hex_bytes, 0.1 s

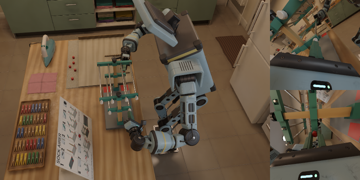R -55 1226 1229, -3 -3 -100, -17 99 -2, 17. L -10 1226 874, -22 7 97, 64 76 9, 0. Base. Camera 1384, 1 76 65, 100 -2 0

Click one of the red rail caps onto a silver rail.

7FE80081F800800800FFF800800800800800800FFF800800800
